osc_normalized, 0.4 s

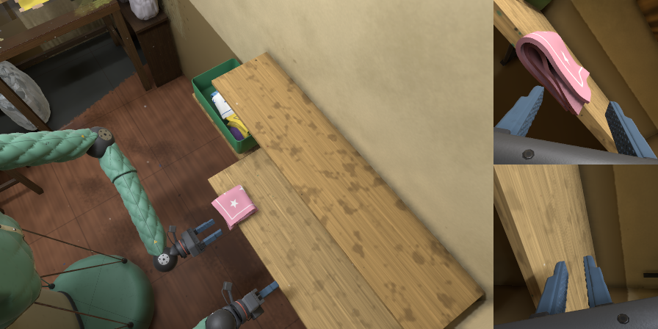R 728 -470 865, 95 4 -31, 31 1 95, 20. L 677 -176 796, 100 0 0, 0 -77 63, 75. Base. Camera 595 -554 2079, 23 37 -90, 83 -55 -2

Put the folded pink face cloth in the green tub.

[0.000, 0.000, 0.000, 0.000, 0.000, 0.000, 0.63, 0.010, 0.090, -0.057, -0.778, -0.003, 0.001, -0.55, 0.000, 0.000, 0.000]
